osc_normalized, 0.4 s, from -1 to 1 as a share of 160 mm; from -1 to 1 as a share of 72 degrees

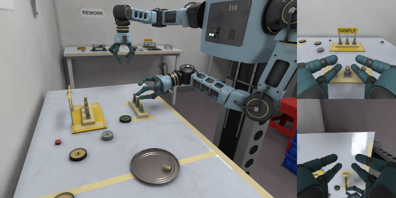R 412 -349 154, 0 0 -100, -100 3 0, 34, tips 19 -25 110, 19 25 110, -19 20 131, -19 -19 131. L 418 -74 83, 97 0 -25, 0 -100 -1, 34, tips 19 25 110, 19 -25 109, -19 -19 131, -19 19 131. Base. Camera 647 564 343, -36 -85 -40, -93 37 4

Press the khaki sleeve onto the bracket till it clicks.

[0.000, 0.000, 0.000, 0.000, 0.000, 0.000, 0.40, 0.000, 0.000, 0.000, 0.000, 0.000, 0.000, 0.000, 0.000, 0.000, 0.000, 0.000, 0.000, -0.007, 0.091, -0.019, 0.000, 0.000, 0.000, 0.39, 0.000, 0.000, 0.000, 0.000, 0.000, 0.000, 0.000, 0.000, 0.000, 0.000, 0.000, 0.000, 0.000, 0.000, 0.000]
